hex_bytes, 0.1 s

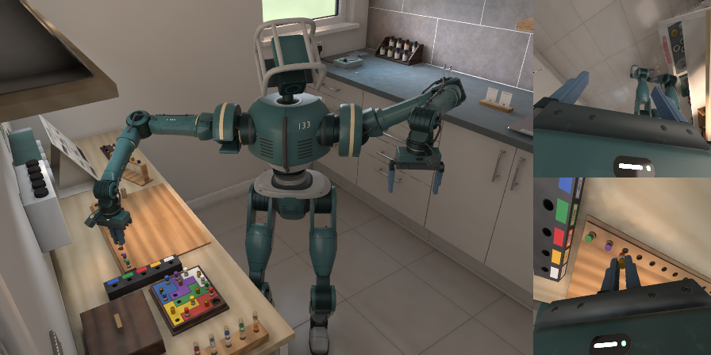R -554 923 1168, -1 100 0, -95 0 31, 11. L 383 658 1021, 0 100 0, -99 0 14, 110. Base. Camera 1013, -2 51 86, 100 4 0

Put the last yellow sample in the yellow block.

8917157C6800800800ED7800800800800800800000800800800
